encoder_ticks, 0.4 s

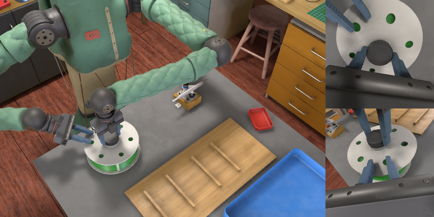R joints 1 72 -2 138 -93 40 -11, 586 -277 86, 53 72 -45, 81 -59 0, 30. L joints 92 9 -85 101 -87 94 -80, 637 -210 98, 0 0 -100, -14 99 0, 58. Torso joints 540. Camera 1379 -436 1168, -54 34 -77, 53 85 0
2065,2871,2021,3618,985,2499,1926,30,3095,2153,1076,3196,1055,3120,1136,58,540

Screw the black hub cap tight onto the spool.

2065,2871,2022,3619,984,2500,1929,30,3097,2155,1075,3198,1056,3118,1250,55,539
